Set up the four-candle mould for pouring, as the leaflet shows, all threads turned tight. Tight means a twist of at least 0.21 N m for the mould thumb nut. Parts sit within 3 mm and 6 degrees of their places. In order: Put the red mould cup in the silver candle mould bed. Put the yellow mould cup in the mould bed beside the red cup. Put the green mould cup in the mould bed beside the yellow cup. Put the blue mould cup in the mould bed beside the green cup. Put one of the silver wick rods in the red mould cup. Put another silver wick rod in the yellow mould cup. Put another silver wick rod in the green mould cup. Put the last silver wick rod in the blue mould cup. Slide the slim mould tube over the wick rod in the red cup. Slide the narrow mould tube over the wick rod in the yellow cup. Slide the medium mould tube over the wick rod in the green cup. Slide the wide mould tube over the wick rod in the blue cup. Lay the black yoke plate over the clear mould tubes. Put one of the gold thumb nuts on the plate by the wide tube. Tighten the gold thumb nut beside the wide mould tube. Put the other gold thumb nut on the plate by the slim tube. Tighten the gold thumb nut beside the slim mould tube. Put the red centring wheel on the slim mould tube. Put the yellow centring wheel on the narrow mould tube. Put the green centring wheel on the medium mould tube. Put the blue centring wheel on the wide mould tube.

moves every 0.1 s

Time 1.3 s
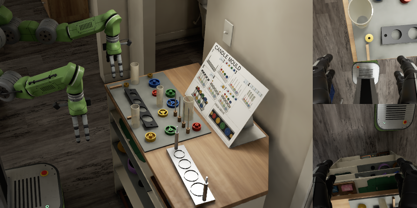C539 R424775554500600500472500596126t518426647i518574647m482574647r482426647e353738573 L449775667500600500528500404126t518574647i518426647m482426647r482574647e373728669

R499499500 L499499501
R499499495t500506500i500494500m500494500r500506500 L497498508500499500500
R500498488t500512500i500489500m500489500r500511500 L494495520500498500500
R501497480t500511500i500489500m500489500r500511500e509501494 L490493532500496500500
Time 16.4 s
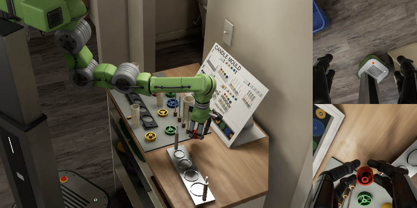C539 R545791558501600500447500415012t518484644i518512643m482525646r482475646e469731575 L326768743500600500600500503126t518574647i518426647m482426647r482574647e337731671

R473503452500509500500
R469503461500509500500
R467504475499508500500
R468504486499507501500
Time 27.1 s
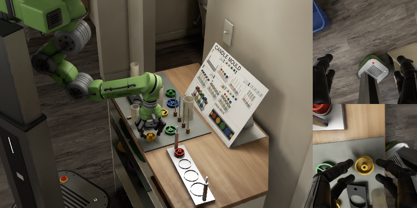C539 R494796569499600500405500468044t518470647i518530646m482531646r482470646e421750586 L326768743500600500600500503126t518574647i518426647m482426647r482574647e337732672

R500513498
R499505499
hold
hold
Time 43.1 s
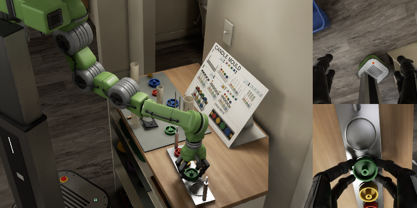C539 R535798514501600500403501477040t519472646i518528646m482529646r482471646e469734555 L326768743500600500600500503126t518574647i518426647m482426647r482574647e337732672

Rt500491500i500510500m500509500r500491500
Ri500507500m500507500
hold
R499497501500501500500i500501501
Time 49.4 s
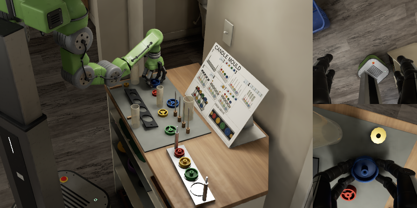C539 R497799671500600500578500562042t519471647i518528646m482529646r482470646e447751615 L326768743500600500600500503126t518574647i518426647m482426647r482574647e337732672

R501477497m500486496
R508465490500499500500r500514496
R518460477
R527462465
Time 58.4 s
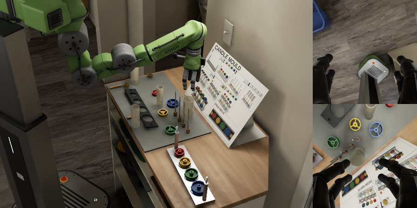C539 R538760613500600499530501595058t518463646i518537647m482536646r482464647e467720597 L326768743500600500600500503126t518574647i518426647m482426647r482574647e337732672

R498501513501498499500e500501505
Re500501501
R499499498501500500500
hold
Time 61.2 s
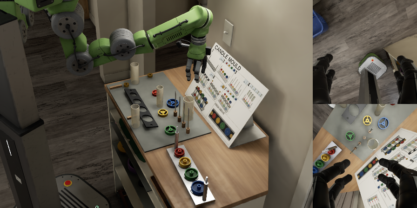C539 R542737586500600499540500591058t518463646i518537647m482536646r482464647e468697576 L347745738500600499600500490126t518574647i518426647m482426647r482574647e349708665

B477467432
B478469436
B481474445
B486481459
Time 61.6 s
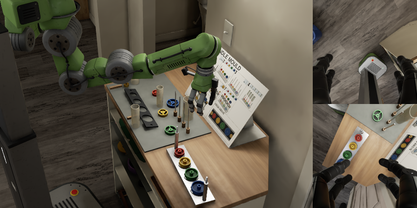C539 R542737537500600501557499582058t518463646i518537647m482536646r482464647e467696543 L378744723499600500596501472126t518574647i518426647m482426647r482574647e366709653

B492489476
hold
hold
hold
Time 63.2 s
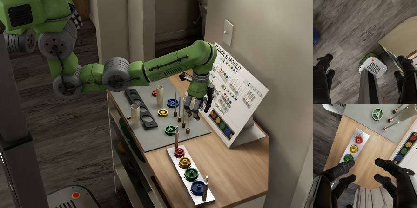C539 R539746544500600500562500579036t518474646i518526647m482526647r482474647e465704542 L384744720500600500595500468126t518574647i518426647m482426647r482574647e370709650

R499530552500503500500t500501500i500497499m500497499r500503499
R499529551t500505499i500491498m500492498r500509498
R499528549501502499500t500504500i500496500m500496500r500504500
R498526543501502499500e501513517
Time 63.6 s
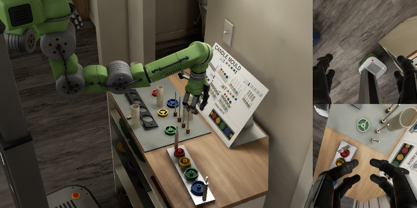C539 R539759566499600499564501576019t518482646i518517646m482518646r482483646e466713551 L384745721500600500595500468126t518574647i518426647m482426647r482574647e370709650

R498520535501502499500t501500500i500499500m500500501
R498512521t500505499i500492498m500493498r500508498
Rt500501500i500498500m500498500r500502500
R499500499501500500500t500505499i500494498m500494498r500506498
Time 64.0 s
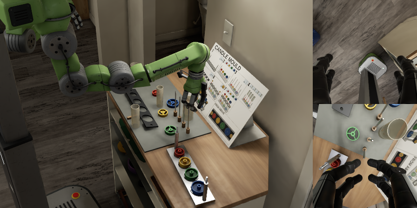C539 R539765576500600499566501575011t518485646i518512646m482514645r482487646e466715554 L384745721500600500595500468126t518574647i518426647m482426647r482574647e370709650

Rt500499501i500503501m500502501r500497501
R500501499
R498512500i500504501
R497524500t500499500
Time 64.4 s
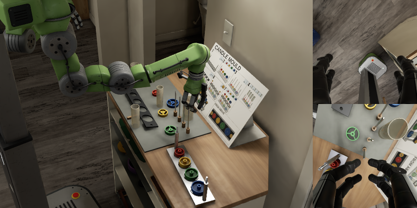C539 R539767576500600500566500575014t519485647i518515646m482515646r482485646e466716554 L384745720500600500595500468126t518574647i518426647m482426647r482574647e370709650

R497528500
R498522499501500499500
R499512499
hold
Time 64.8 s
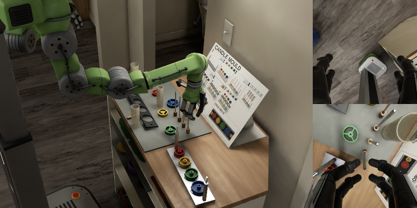C539 R538776576500600500566500575015t519484647i518516646m482515646r482485646e464721554 L384745721500600500595500468126t518574647i518426647m482426647r482574647e370709650

hold
R499499499
hold
hold
Rt500505500i500496500m500496500r500505500
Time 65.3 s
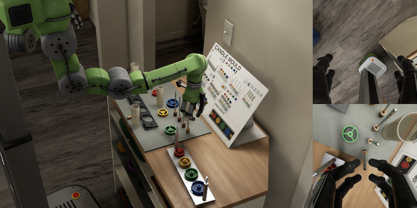C539 R538776576500600501566499575015t519484647i518515646m482515646r482485646e464721554 L384745721500600500595500468126t518574647i518426647m482426647r482574647e370709650

hold
Rt500505500i500496500m500495500r500505500
Rt500505500i500496500m500495500r500505500
Rt500505500i500496500m500495500r500505500
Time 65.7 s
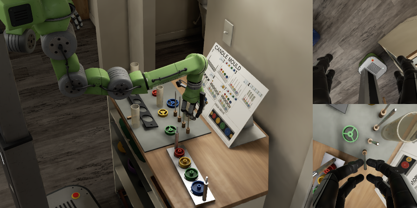C539 R538776576500600501566499575003t519491647i518511647m482510647r482491647e464721554 L384745720500600500595500468126t518574647i518426647m482426647r482574647e370709650

Rt500505500i500495500m500495500r500505500
Rt500499500i500501500m500495500r500504500
Rt500503498i500494497m500496498r500504498
Rt500504498r500504497
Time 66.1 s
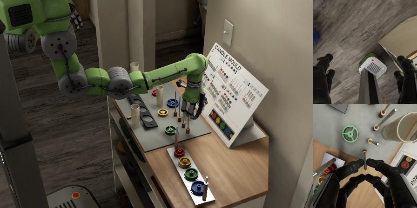C539 R538776576500600501566499575002t519492647i518510646m482507647r482494647e464721554 L384745720500600500595500468126t518574647i518426647m482426647r482574647e370709650

Rt500506498i500493498m500496497r500505497
hold
R500489500500500501500
R500471501
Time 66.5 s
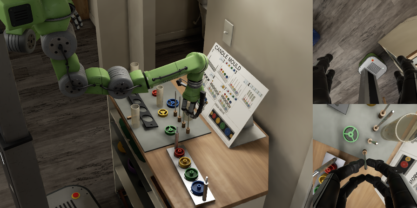C539 R538773576500600500566500575001t519493647i518510647m482507646r482494646e465721554 L384745720500600500595500468126t518574647i518426647m482426647r482574647e370709650

R499465494500500501500t500504498
R494475481
R491487467
R489494456
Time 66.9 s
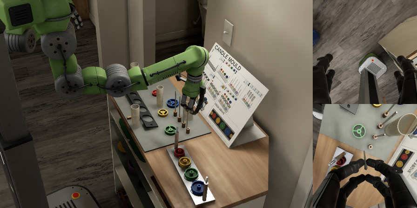C539 R536764567499600501566500575001t519493647i518510647m482507646r482494646e463716551 L384745721500600500595500468126t518574647i518426647m482426647r482574647e370709650

R487499449499500500500
R485501447
R484502451
R483503457e482500486 Le500501501
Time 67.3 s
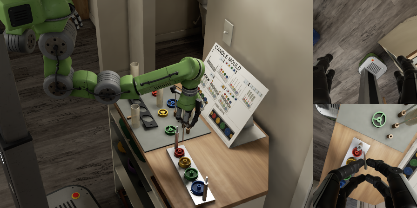C539 R530764546500600500566500575001t519493647i518510647m482507646r482494646e456718543 L384745720500600500595500468126t518574647i518426647m482426647r482574647e370709650

R486502470499500500500
R492501486
R497500496
hold
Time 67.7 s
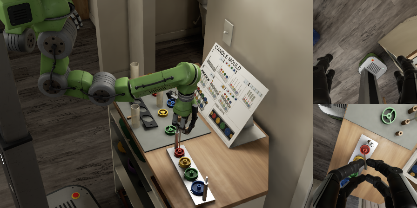C539 R527765541500600500566500575001t519493647i518510647m482507646r482494646e452718541 L384745720500600500595500468126t518574647i518426647m482426647r482574647e370709650

hold
R501508498502500500500
R501515496504500500500
R500517496
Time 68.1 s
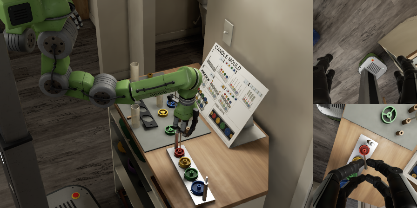C539 R528769540500600503566498575001t519493647i518510647m482507646r482494646e452720540 L384745720500600500595500468126t518574647i518426647m482426647r482574647e370709650

R499514499502500500500
R499513500
R499512500
R499507499
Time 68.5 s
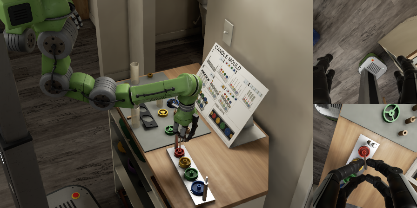C539 R528775540499600504566498575001t519493647i518510647m482507646r482494646e452723540 L384745720500600500595500468126t518574647i518426647m482426647r482574647e370709650

hold
hold
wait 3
Rt500502499i500497498m500498499r500502499
Rt500499500i500499500m500499500r500501500
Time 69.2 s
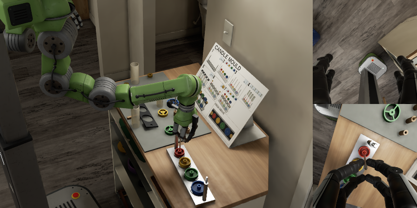C539 R528775540500600504566497575002t519492647i518510647m482507646r482494646e452723540 L384745720500600500595500468126t518574647i518426647m482426647r482574647e370709650

Ri500501500m500501500r500499500
Rt500499500i500502500m500502500r500498500
Rt500498500i500503500m500502500r500497500
Rt500497500i500503500m500503500r500497500
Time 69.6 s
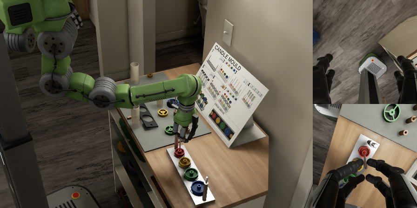C539 R528775540500600504566497575007t519490647i518513647m482509646r482491646e452723540 L384745720500600500595500468126t518574647i518426647m482426647r482574647e370709650

Rt500493500i500505500m500506500r500493500
Rm500506500
Ri500502500
hold
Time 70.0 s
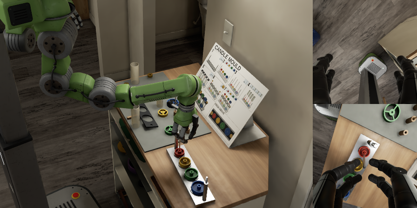C539 R528775540500600504566497575017t519484647i518516647m482515646r482485646e452723540 L384745720500600500595500468126t518574647i518426647m482426647r482574647e370709650

R499490499r500498501
R498472497
R498461501500501500500r500499500
R498461510499502501500
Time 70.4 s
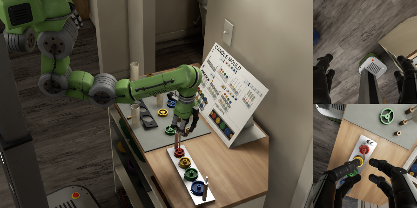C539 R528763540500600504567497575017t519484647i518516647m482515646r482484647e452719539 L384745720500600500595500468126t518574647i518426647m482426647r482574647e370709650

R501471524499504501500
R505485540499506500500
R508497551499508500500
R508504557499509500500
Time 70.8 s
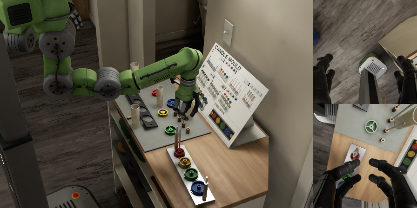C539 R530758558500600502573499568017t519484647i518516647m482515646r482484646e456716545 L384745720500600500595500468126t518574647i518426647m482426647r482574647e370709650

R508508558500510500500
R507511555500509500500e514504523
R505512549500508500500e512502521
R503512540500507499500
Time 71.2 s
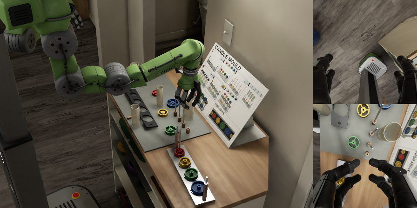C539 R533763580499600500581501558017t519484647i518516647m482515646r482484646e462717554 L384745721500600500595500468126t518574647i518426647m482426647r482574647e370709650

R502509527500505499500
R500504512
hold
hold
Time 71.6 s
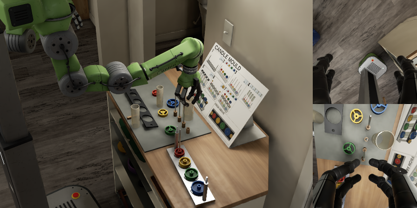C539 R533765585499600500583501556017t519484647i518516647m482515646r482484646e463718558 L384745721500600500595500468126t518574647i518426647m482426647r482574647e370709650

hold
hold
R499513500
R498526500
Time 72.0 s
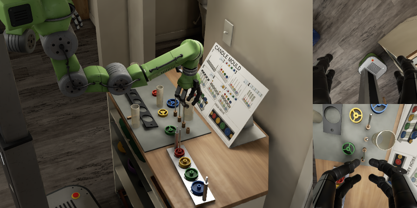C539 R533769585499600500583501556017t519484647i518516647m482515646r482484646e463719558 L384745720500600500595500468126t518574647i518426647m482426647r482574647e370709650

R498529500
R499523499501500499500
R499513499
hold
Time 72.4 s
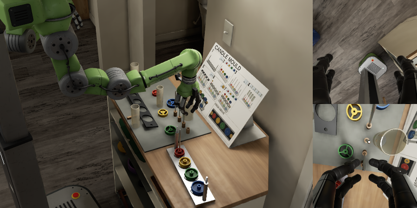C539 R533777585500600501583500555017t519484647i518516647m482515646r482484646e462724557 L384745721500600500595500468126t518574647i518426647m482426647r482574647e370709650

R499499499
hold
hold
hold
Rt500506499i500494499m500496500r500505500
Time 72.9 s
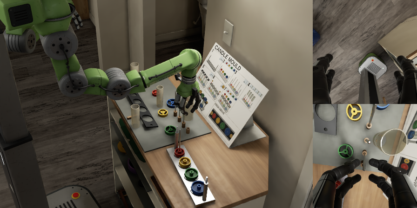C539 R533777585500600501583500556016t519484647i518516647m482515646r482484646e462724557 L384745721500600500595500468126t518574647i518426647m482426647r482574647e370709650

hold
Rt500505500i500494500r500505500
Rt500504500i500496500m500496500r500505500
Rt500504500i500495500m500496500r500505500
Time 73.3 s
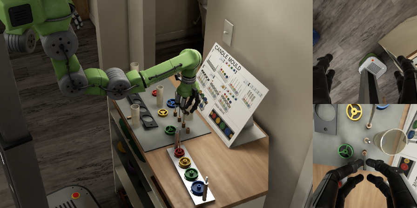C539 R533777585500600501583500556003t519491647i518510647m482510646r482490647e462724557 L384745721500600500595500468126t518574647i518426647m482426647r482574647e370709650

Rt500505500i500495500m500496500r500505500
Rt500499500i500500499m500496501r500505500
Ri500500499m500496500
Rt500504499i500494498m500498499r500503499
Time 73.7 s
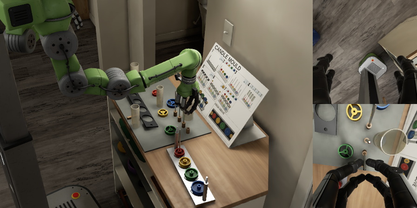C539 R533777585500600501583500556004t519490647i518510647m482507647r482494647e462724557 L384745721500600500595500468126t518574647i518426647m482426647r482574647e370709650

Rt500507498i500492497m500496497r500505497
hold
hold
R499483499
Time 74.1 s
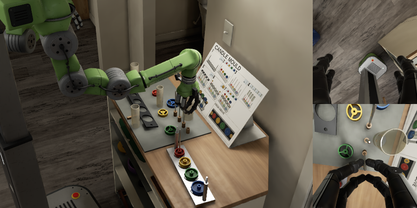C539 R533776585500600500583500556001t519492647i518509647m482507646r482495646e462724557 L384745721500600500595500468126t518574647i518426647m482426647r482574647e370709650

R499467498
R499462489
R499467476
R499473460
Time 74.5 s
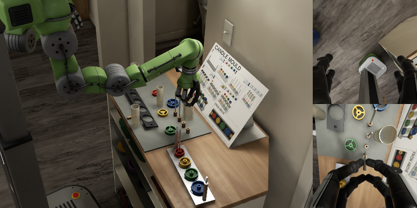C539 R533762579501600501583499556001t519492647i518509647m482508646r482495646e462719555 L384745721500600500595500468126t518574647i518426647m482426647r482574647e370709650

R499481448
R499488440
R500494436e495492477 Le501501501
R500499434
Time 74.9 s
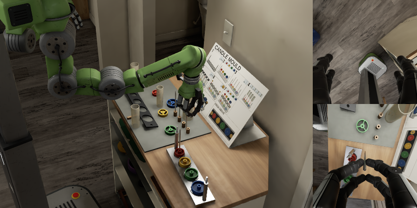C539 R533757554501600501583499556001t519492647i518509647m482508646r482495646e459716546 L384744720500600500595500468126t518574647i518426647m482426647r482574647e370709650

R499504437
R498509442498500500500
R497512450
R495515461
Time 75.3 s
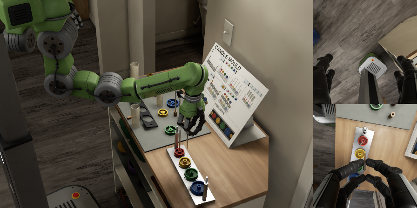C539 R533761531500600500583499556001t519492647i518509647m482508646r482495646e458717538 L384745720500600500595500468126t518574647i518426647m482426647r482574647e370709650

R495515471499500501500
R497510484
hold
R499500499
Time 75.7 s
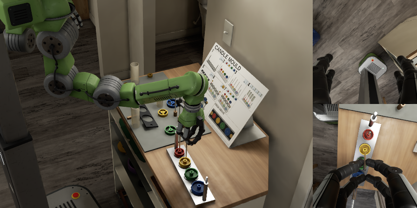C539 R532765526499600500583501556001t519492647i518509647m482508646r482495646e457719535 L384745720500600500595500468126t518574647i518426647m482426647r482574647e370709650

hold
hold
hold
R498499500
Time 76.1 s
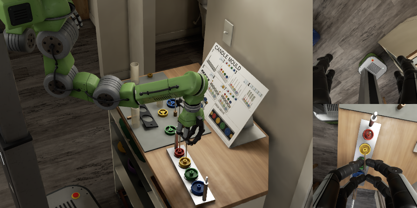C539 R532765526500600499583501556001t519492647i518509647m482508646r482495646e457719536 L384745720500600500595500468126t518574647i518426647m482426647r482574647e370709650

hold
hold
hold
R499507499501500501500
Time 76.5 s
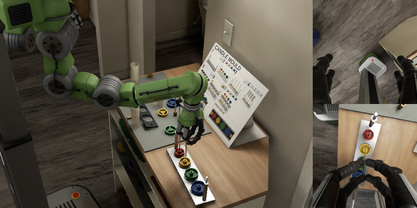C539 R531765526499600500583501556001t519492647i518509647m482508646r482495646e457719536 L384745720500600500595500468126t518574647i518426647m482426647r482574647e370709650

R500515499502500502500
R500517499
R499514499
R499512500
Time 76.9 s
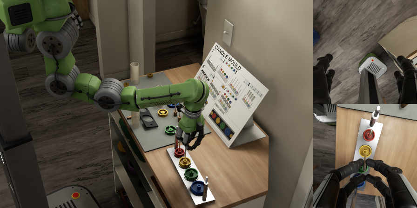C539 R532772526497600501583501556001t519492647i518509647m482508646r482495646e458721535 L384745720500600500595500468126t518574647i518426647m482426647r482574647e370709650

R499511500
R498507500
hold
hold
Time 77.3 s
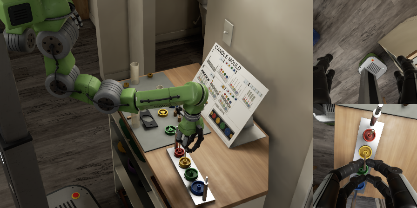C539 R531775526498600501583501556001t519492647i518509647m482508646r482495646e457723535 L384745720500600500595500468126t518574647i518426647m482426647r482574647e370709650

hold
Rt500503499i500496499m500498499r500502499
Rt500499500i500499500m500499500r500501500
Ri500501500m500501500r500499500
Rt500498500i500502500m500502500r500498500
Rt500498500i500502500m500503500r500497500
